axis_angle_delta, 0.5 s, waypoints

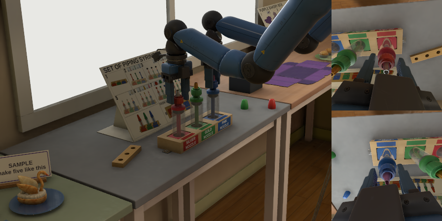R 603 -46 1030, 0 0 -100, -15 99 0, 50. L 600 169 1030, 0 0 -100, 25 97 -1, 52. Base. Camera -394 1478 1554, 59 -74 -33, -79 -62 -3

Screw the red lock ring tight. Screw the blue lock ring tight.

right position: -0.2 0.1 0.0; gripper: 1.0
left position: -0.1 0.0 0.0; rotation: 0.68 0.73 0.06 0.3; gripper: 2.5
base: 0.0 0.0 0.0
